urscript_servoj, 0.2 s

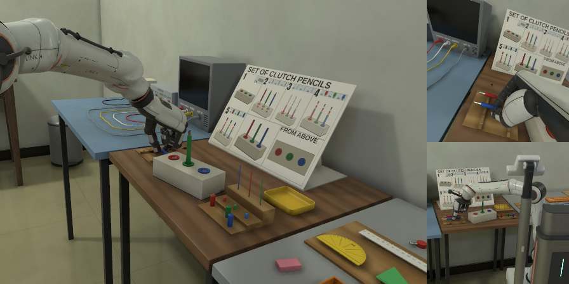R joints -56 8 97 -41 50 60, 459 520 29, -3 31 -95, 100 7 -1, 0, tips 21 54 176, 23 79 178, 9 62 98, -14 57 88, -30 57 79. Torso joints 162. Camera 249 -454 388, 34 89 -32, 94 -34 6
servoj([-0.9802, 0.1367, 1.6850, -0.7135, 0.8721, 1.0498])
rq_move(255)
set_thumb([0.021, 0.054, 0.176])
set_index([0.023, 0.079, 0.178])
set_middle([0.009, 0.062, 0.098])
set_ring([-0.014, 0.057, 0.088])
set_little([-0.030, 0.057, 0.079])
set_torso([0.162])

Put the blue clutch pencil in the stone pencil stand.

set_thumb([0.025, 0.085, 0.163])
set_index([0.029, 0.049, 0.165])
set_middle([0.009, 0.062, 0.094])
set_ring([-0.015, 0.058, 0.084])
set_little([-0.030, 0.058, 0.076])
